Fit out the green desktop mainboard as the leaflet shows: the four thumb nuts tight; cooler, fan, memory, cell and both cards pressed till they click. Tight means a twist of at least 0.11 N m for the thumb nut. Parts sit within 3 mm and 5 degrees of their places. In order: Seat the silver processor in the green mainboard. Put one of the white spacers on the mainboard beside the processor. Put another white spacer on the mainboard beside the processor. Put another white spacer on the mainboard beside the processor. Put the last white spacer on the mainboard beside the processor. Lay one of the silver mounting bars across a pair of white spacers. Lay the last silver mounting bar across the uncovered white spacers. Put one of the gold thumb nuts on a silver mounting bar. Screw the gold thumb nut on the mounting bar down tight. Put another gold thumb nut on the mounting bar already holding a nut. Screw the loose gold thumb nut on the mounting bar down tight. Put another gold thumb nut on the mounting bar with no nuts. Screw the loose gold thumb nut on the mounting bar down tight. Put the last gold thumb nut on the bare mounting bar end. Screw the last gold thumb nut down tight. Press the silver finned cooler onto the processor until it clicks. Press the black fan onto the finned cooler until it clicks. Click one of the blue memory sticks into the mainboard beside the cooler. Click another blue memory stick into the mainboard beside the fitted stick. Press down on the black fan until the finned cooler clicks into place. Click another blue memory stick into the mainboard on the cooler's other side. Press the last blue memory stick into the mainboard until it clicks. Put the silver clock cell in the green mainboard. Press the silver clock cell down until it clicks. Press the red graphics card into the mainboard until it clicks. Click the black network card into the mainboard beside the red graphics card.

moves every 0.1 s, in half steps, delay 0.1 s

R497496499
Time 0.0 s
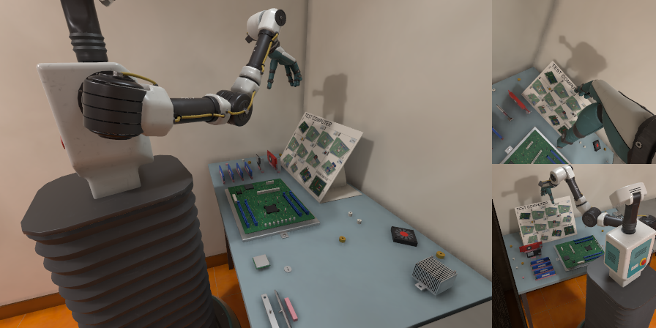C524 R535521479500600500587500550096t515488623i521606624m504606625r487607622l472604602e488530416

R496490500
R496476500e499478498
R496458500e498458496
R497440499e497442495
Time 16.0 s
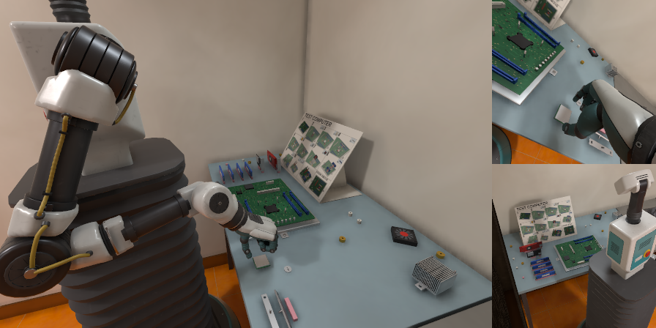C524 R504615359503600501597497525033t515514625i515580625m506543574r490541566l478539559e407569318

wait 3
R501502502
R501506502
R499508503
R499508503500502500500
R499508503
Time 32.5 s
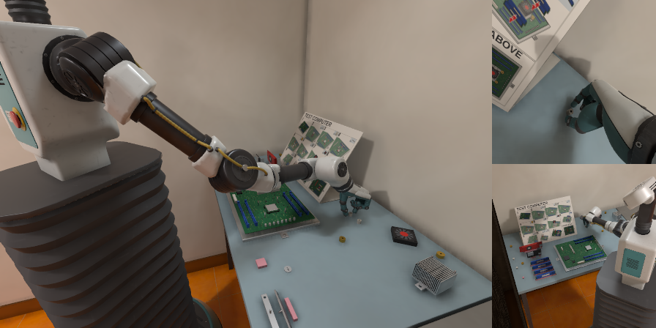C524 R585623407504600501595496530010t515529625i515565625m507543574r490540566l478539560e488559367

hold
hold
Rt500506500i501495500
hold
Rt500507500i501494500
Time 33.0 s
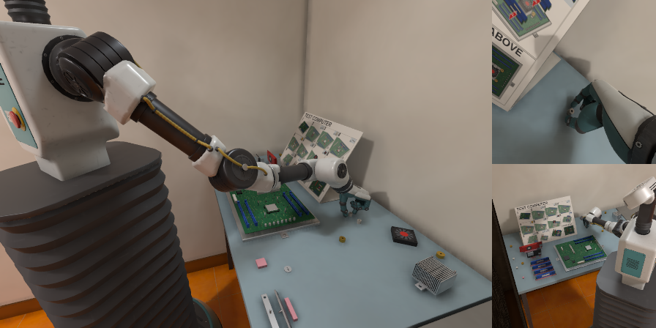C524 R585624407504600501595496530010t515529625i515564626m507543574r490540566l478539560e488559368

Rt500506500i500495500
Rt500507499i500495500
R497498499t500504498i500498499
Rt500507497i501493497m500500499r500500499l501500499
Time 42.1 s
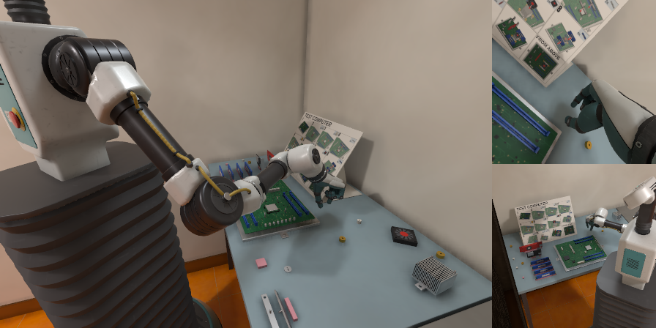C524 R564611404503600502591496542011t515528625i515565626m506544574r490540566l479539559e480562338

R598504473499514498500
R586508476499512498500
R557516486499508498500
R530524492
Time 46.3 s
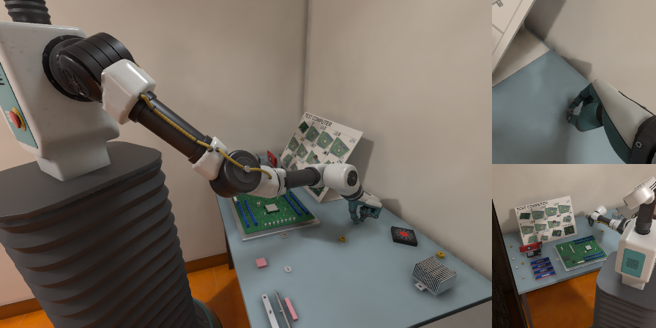C524 R588624397504600501595496531001t515535624i517557626m506544567r490540559l479540554e489558361

R484468499t502510497i501491497m500500497r500501498l500501498
R461462501
R431464504
R402468505m500501498r499501499
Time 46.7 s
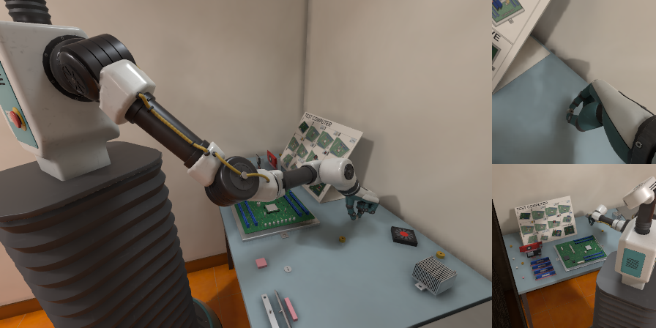C524 R584619397504600501595496531001t515535624i516557626m506544564r490541557l479541552e487559355

R388468507
R384472507
R383474510
R380478509
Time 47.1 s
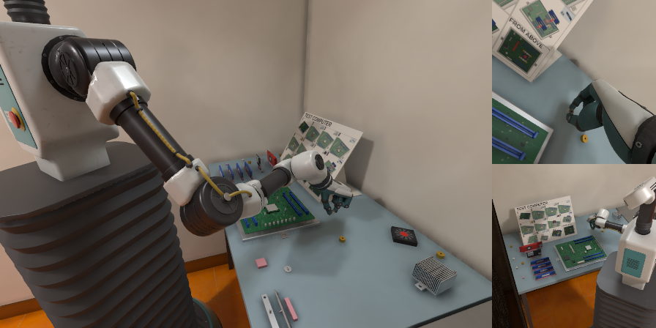C524 R563614398505600501595495531002t515535624i516557626m506545562r490542556l478541551e479562337

R381480510
R380484509
R381484510
R381486510
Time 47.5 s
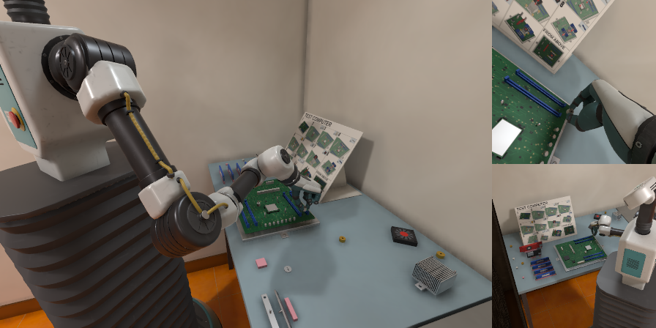C524 R540610400505600501595495531002t515535624i516557626m506545562r490542556l478541551e469564326

R384486511
R390488511
R402490509
R430500507
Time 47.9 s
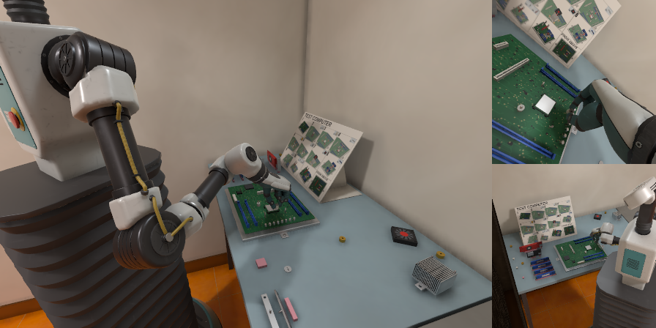C524 R518607402505600502595495531002t515535624i516557626m506545562r490542556l478541551e451571326

R455512504
R480510505
R493506503
hold
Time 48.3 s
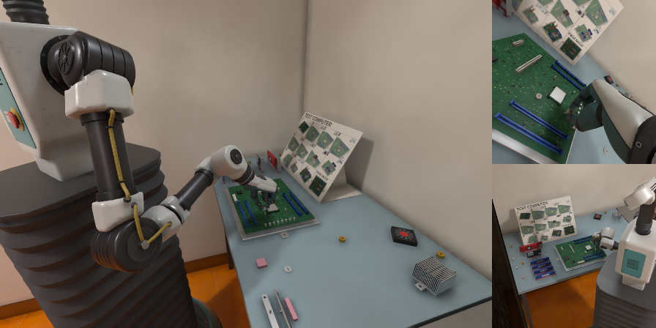C524 R510609402504600501595495531002t515535624i516557626m506545562r490542556l478541551e439575329

hold
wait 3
R500498504
hold
hold
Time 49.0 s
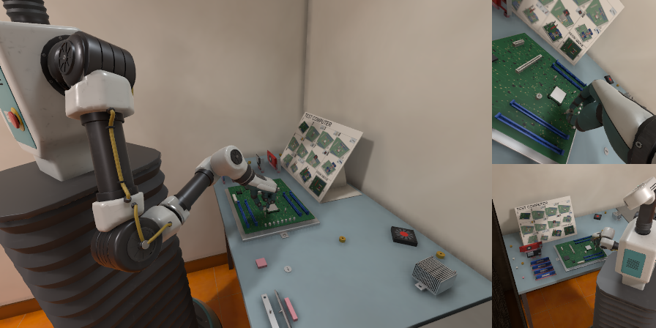C524 R510609402504600501595496531002t515535624i516557626m506545562r490542556l478541551e439575329

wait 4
R499500503
R499504503
R501508502
R501510502
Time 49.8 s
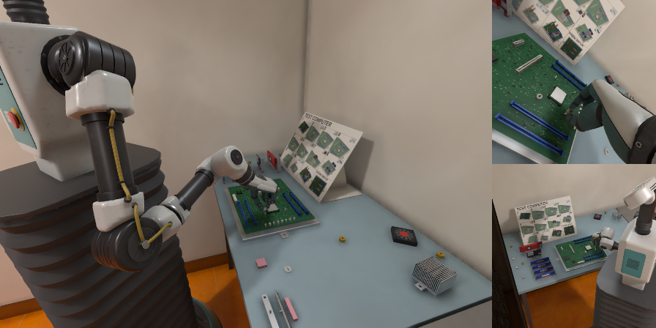C524 R510610403504600501595496531002t515535624i516557626m506545562r490542556l478541551e438575330

R499510503
R499510503
R499508503
R499508503
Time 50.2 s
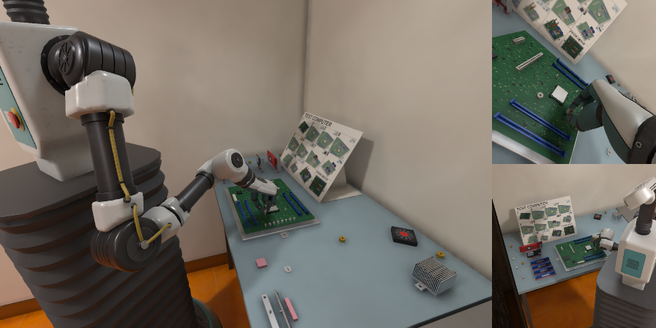C524 R510612403504600501595496531002t515535624i516557626m506545562r490542556l478541551e438576330

R499510503
R499510503
R499510503
R498508501
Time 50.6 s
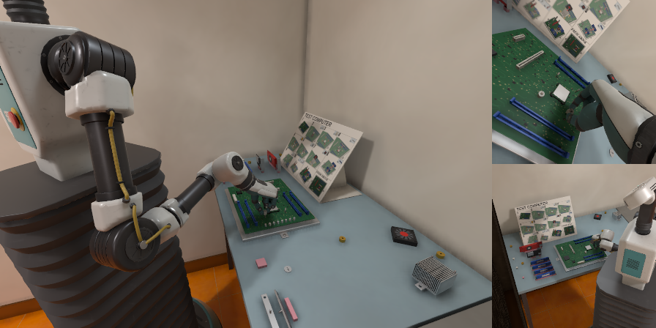C524 R510614403504600501595496531002t515535624i516557626m506545562r490542556l478541551e437576330

R498510501
R498510501
R499510503
R499508503
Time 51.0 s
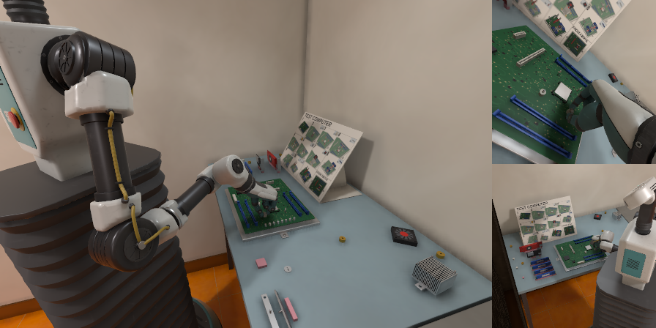C524 R510617403504600501595496531002t515535624i516557626m506545562r490542556l478541551e436576331

R499506503
hold
hold
Rt502507498i501493498r500501499
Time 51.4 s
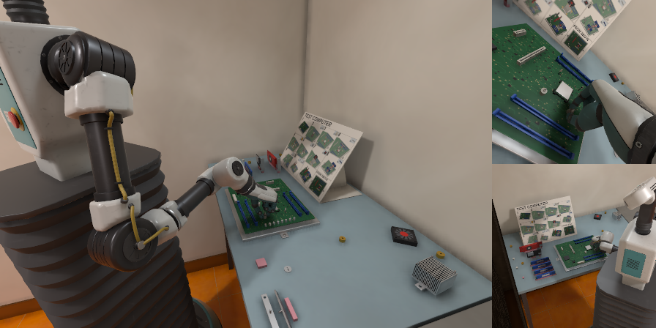C524 R510618403504600501595496531002t515535624i516557626m506545562r490542556l478541551e436576331

Rt501502499i500498499r500501500
Rt500499500i500501500r500499500
Rt500496500i500503500r500499500
Rt500495500i500504500
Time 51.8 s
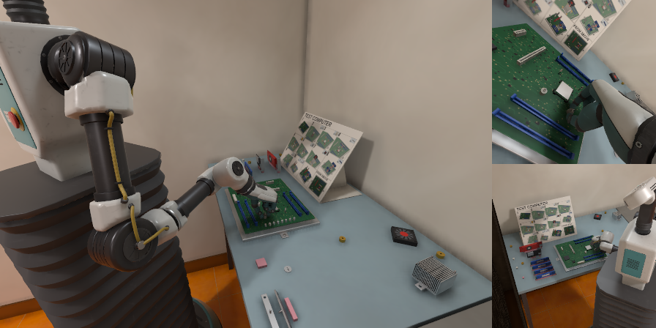C524 R510618403504600501595496531003t515534624i516559626m506545562r490542556l478542551e436576331

hold
hold
Rt500497501
Rt500497501
Rt500496501
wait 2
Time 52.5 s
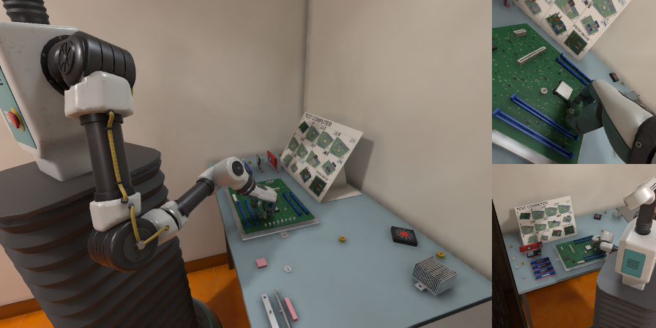C524 R510618403504600501595496531009t515530624i516562626m506545562r490541556l478541551e436576331

R499496503t500496501
R499480503
R499460503t500495501i499503500m500500502r500499502l500499501
R501440502t501500500m500497504r500499504l500499504
R499436503t500502500m500500505l500499503
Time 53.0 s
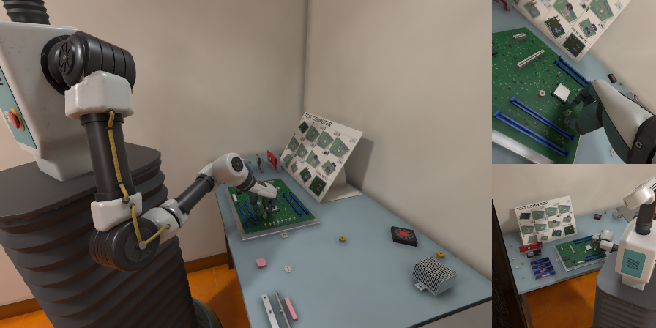C524 R510614403504600501595496531013t515526625i516564626m506545564r490541557l478541552e437576331

R499456503m500500505r500500506l501499505
R499480503m500500504
Rm500500503r500500504l501499504
R499496503m500500502l500500502
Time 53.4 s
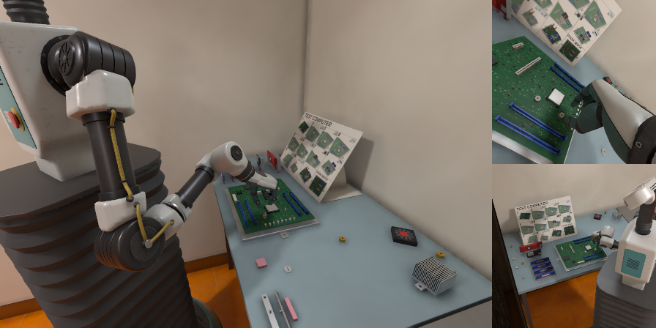C524 R510607403504600501595496531011t515528625i515566626m506544569r490540564l479539558e440575330

Rm500500502r500500502
Rm500500502 B502501504
Rm500500502 B508506515
Rm500500502 B517512532
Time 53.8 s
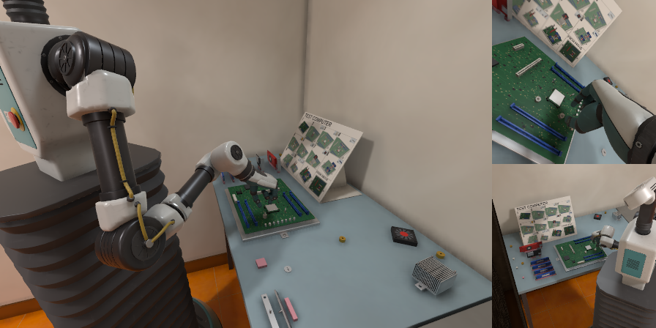C524 R510606404504600502595496532011t515529625i515566626m507544572r490540566l479539559e440575330

B526519548
Rm500500502 B532524560
B537528569
B538528573
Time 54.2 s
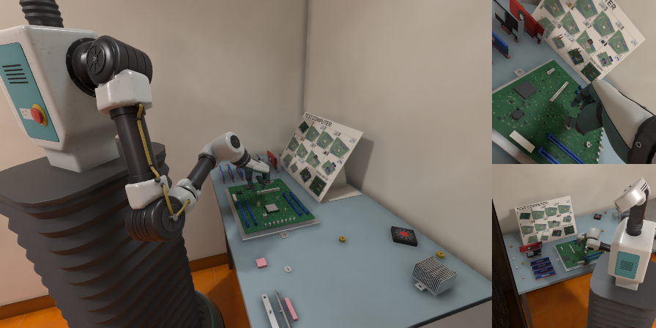C524 R505606435504600502589496545011t515529625i515566626m507544574r490540566l479539559e445576349

B538528573
B535526567
B529522556
B522517542
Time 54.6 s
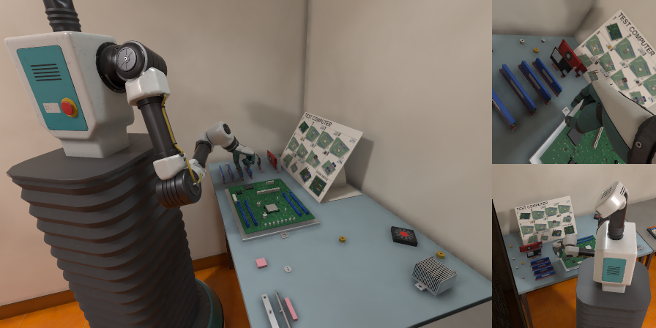C524 R491607475503600502579496562011t515529625i515566626m507544575r490540566l479539559e450575378

B514510526
hold
hold
hold
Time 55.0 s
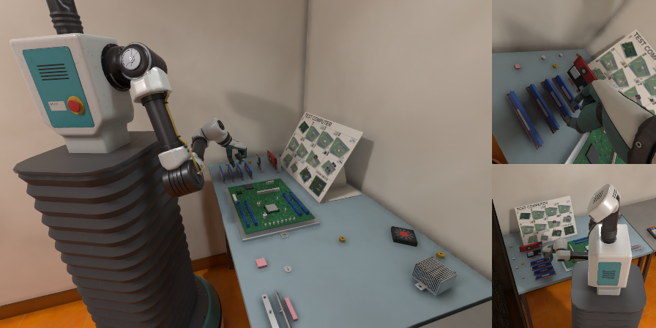C524 R485606487503600502575496566011t515529625i515566626m507544575r490540566l479539559e451575391

hold
hold
hold
hold
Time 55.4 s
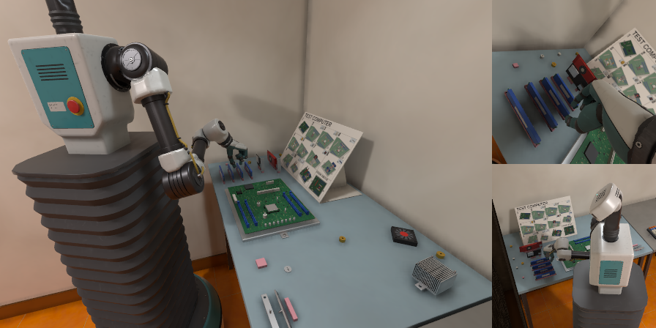C524 R485606486503600503575496566011t515529625i515566626m507544575r490540566l479539559e450575391

hold
hold
hold
hold
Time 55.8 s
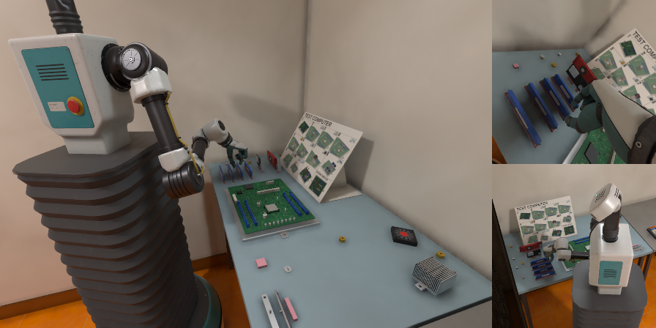C524 R485606486503600503575496566011t515529625i515566626m507544575r490540566l479539559e450575391

R500500522500494500500
R503502547500486500500
R504506573500478500500
R506508590500472500500
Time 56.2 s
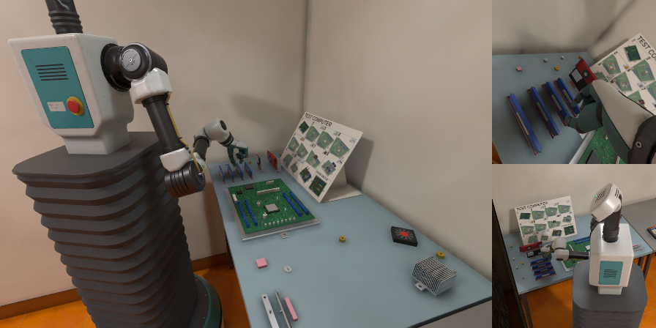C524 R486607492503600503571496571011t515529625i515566626m507544575r490540566l479539559e451576394

R506508601500468500500
R509508607500466500500
R509508607500464500500
R507508607502464499500
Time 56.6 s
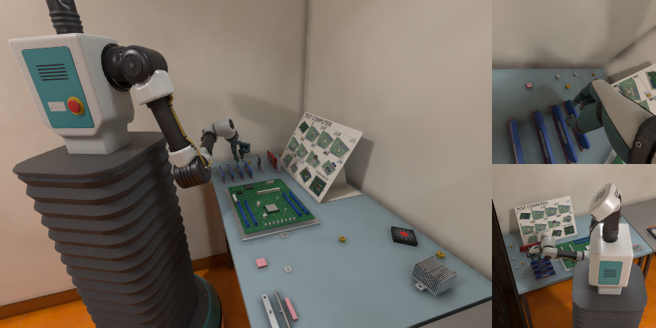C524 R488609511502600503554496584011t515529625i515566626m507544575r490540566l479539559e452578411

R507508607502464499500
R507508607502466499500
R508508596502470499500
R506512582502474499500
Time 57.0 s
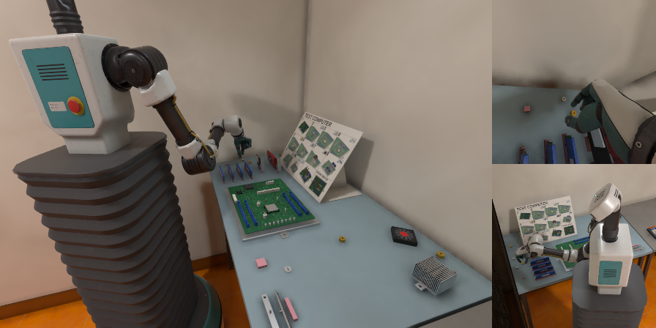C524 R490611532501600504532496595011t515529625i515566626m507544575r490540566l479539559e454577431

R504520554500480500500
R500524529500488500500
R499516507
R498504501
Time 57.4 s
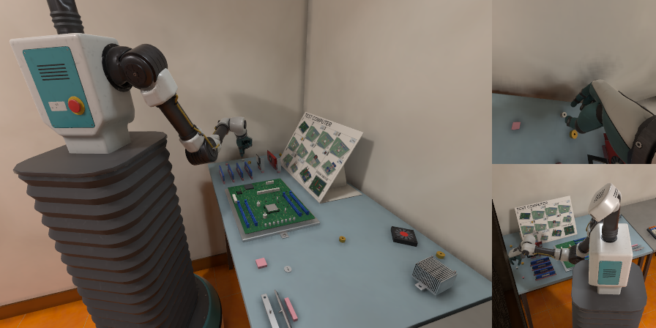C524 R491616542501600503521497598011t515529625i515566626m507544575r490540566l479539559e455573443

R497496499502500499500
hold
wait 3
R498496496
hold
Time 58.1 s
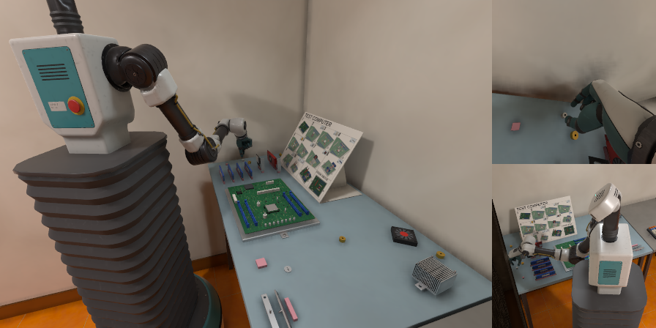C524 R491616542501600504521496598011t515529625i515566626m507544575r490540566l479539559e455573443

hold
hold
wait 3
R498510496
R500524496
